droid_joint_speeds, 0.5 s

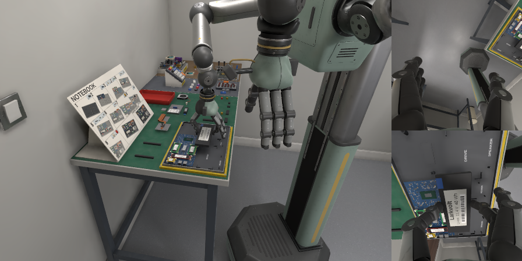R joints 81 22 -111 105 -69 -15 14, 423 -77 73, 0 0 -100, -93 36 -1, 51, tips 0 -36 144, 23 78 145, 0 33 146, -23 78 145. L joints 150 66 -138 128 -84 22 -126, 397 362 359, 0 0 -100, 1 -100 0, 126, tips 0 76 145, 23 -74 147, 0 -74 147, -23 -74 147. Torso joints 889. Base. Camera 615 798 620, -14 -84 -52, -99 17 0

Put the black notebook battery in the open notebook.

[-0.11, -0.43, 0.05, -0.40, -0.02, 0.03, 0.06, 0.71, 0.000, 0.000, 0.000, 0.000, 0.000, 0.000, 0.000, 0.000, 0.000, 0.000, 0.000, 0.000, 0.00, -0.01, 0.00, 0.00, 0.00, 0.00, 0.01, 0.00, 0.000, 0.000, 0.000, 0.000, 0.000, 0.000, 0.000, 0.000, 0.000, 0.000, 0.000, 0.000, 0.000, 0.000, 0.000, 0.000]
